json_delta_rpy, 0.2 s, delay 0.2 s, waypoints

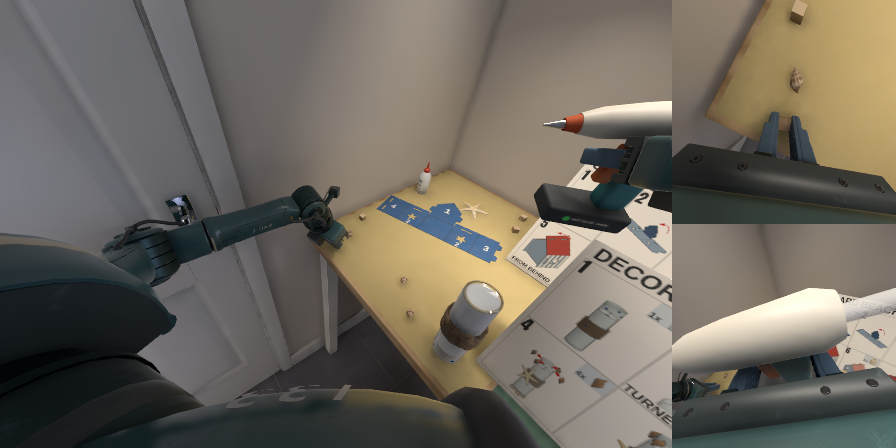R 538 -154 392, 88 24 -42, 26 -97 0, 54. L 561 263 16, 40 -11 -91, -26 -96 0, 15. Base. Camera 104 36 567, 65 32 -69, 44 -90 0

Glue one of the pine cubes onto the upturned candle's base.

{"right": {"position": {"x": -1.6, "y": -0.3, "z": 0.8}, "rotation": {"roll": -0.1, "pitch": 0.5, "yaw": 0.0}, "grip": 0.46}, "left": {"position": {"x": 0.0, "y": 0.0, "z": 40.0}, "rotation": {"roll": -2.8, "pitch": -2.9, "yaw": -3.5}, "grip": 0.11}, "base": {"forward": 0.1, "left": 0.0, "turn_left": 0.0}}
